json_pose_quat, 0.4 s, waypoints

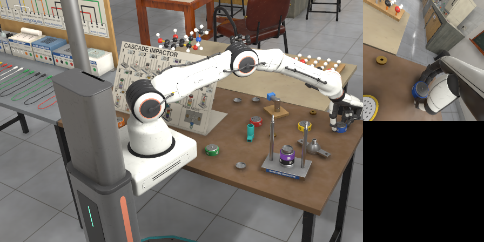R 841 -331 25, 1 0 -100, 98 -18 1, 48, tips 21 32 176, 34 101 178, 9 101 178, -14 57 86, -30 57 78. Base. Camera -750 -1041 1083, 58 63 -52, 70 -71 -7
{"arm": {"position": [0.841, -0.331, 0.025], "rotation": [0.002, 0.767, 0.641, 0.002], "gripper": 0.048, "thumb": [0.021, 0.032, 0.176], "index": [0.034, 0.101, 0.178], "middle": [0.009, 0.101, 0.178], "ring": [-0.014, 0.057, 0.086], "little": [-0.030, 0.057, 0.078]}, "base": [0.000, 0.000, 0.000]}

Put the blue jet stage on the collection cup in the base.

{"arm": {"position": [0.825, -0.329, 0.051], "rotation": [0.000, 0.747, 0.664, 0.001], "gripper": 0.033, "thumb": [0.023, 0.044, 0.175], "index": [0.033, 0.094, 0.177], "middle": [0.009, 0.095, 0.176], "ring": [-0.015, 0.059, 0.080], "little": [-0.030, 0.059, 0.073]}}
